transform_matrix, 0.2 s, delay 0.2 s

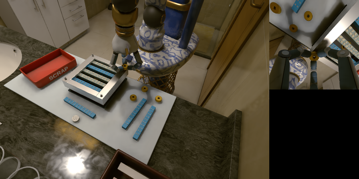R 399 112 82, 1 0 -100, 35 -94 1, 20, tips 0 -18 132, 16 8 132, -17 8 132. Camera 722 414 481, -51 -39 -77, -65 76 4
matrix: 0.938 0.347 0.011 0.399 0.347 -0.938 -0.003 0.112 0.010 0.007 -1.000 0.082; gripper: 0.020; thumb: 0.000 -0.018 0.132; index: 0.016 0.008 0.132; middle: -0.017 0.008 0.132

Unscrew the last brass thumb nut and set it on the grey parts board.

matrix: 0.233 0.972 0.015 0.400 0.972 -0.234 0.001 0.112 0.005 0.014 -1.000 0.081; gripper: 0.005; thumb: 0.000 -0.010 0.127; index: 0.002 0.001 0.123; middle: -0.003 0.002 0.123
